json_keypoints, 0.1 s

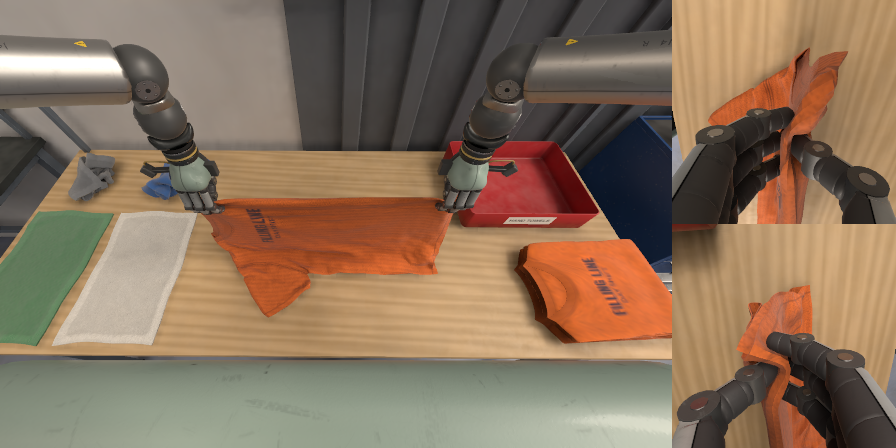R 517 -270 1054, -7 0 -100, -100 0 7, 1, tips 0 -13 144, 23 -4 144, 0 6 148, -23 -1 145. L 514 298 1052, -7 0 -100, 100 -1 -7, 2, tips 0 13 145, 23 -1 145, 0 -7 147, -23 -3 146. Base. Head 0 57. Camera 126 0 1579, 54 0 -84, 0 -100 0
{"right": {"points": [525.0, -269.7, 1173.6, 527.6, -269.9, 1053.2, 506.3, -269.9, 1054.6], "thumb": [0.0, -12.9, 144.3], "index": [23.0, -3.6, 144.1], "middle": [0.0, 6.2, 148.1], "ring": [-23.0, -1.1, 145.2]}, "left": {"points": [522.9, 298.2, 1172.1, 525.0, 298.2, 1051.6, 502.9, 298.4, 1053.2], "thumb": [0.0, 12.8, 144.8], "index": [23.0, -1.3, 145.1], "middle": [0.0, -7.1, 147.5], "ring": [-23.0, -2.8, 146.0]}, "base": [0.0, 0.0, 0.000], "head": [0.000, 1.000]}

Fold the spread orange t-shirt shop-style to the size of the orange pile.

{"right": {"points": [536.5, -270.7, 1152.0, 542.5, -270.8, 1031.7, 522.5, -270.9, 1032.4], "thumb": [0.0, 0.5, 138.7], "index": [23.0, -5.4, 143.1], "middle": [0.0, -5.8, 143.2], "ring": [-23.0, -5.9, 143.0]}, "left": {"points": [533.3, 298.2, 1151.5, 538.5, 298.3, 1031.1, 518.5, 298.4, 1032.0], "thumb": [0.0, -2.4, 137.5], "index": [23.0, 3.6, 142.3], "middle": [0.0, 4.4, 142.6], "ring": [-23.0, 3.7, 142.6]}, "base": [0.1, 0.0, 0.000]}
